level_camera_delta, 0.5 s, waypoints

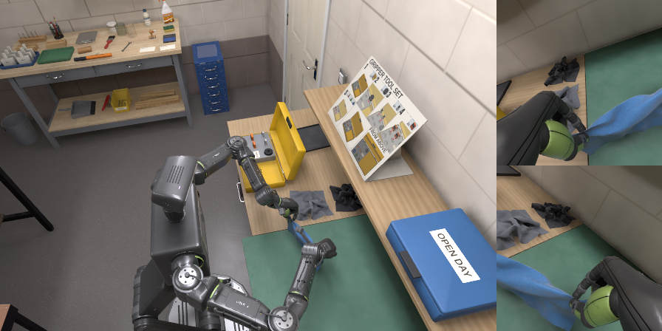R 230 1274 677, -12 97 19, 86 0 51, 0, tips 16 39 122, 17 52 123, 7 45 63, -10 43 56, -22 42 51. L 129 1272 841, 12 97 -19, -87 1 -50, 0, tips 16 -39 123, 16 -54 124, 7 -44 65, -10 -42 58, -21 -41 52. Base. Camera 1397, -4 73 68, 100 6 0

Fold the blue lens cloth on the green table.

R480520490500500501501t500507498i501493497m500500500r500500500l501500500 L480520490500500500500t500497499i500503499m500500500r500500500l500500500 B500500500
